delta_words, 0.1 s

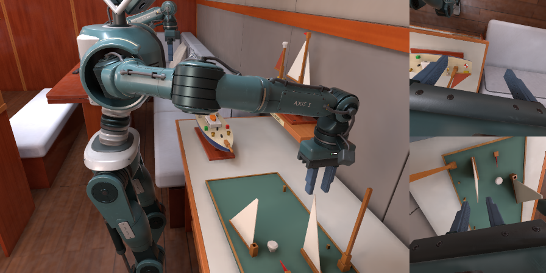R 279 406 561, 0 100 1, -97 0 -23, 32. L -156 268 1407, 1 100 -1, -9 1 100, 110. Base. Camera 629, 1 44 90, 100 -2 0

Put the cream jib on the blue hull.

R right 5 near 19 tipaway 0 L right 0 B500500500
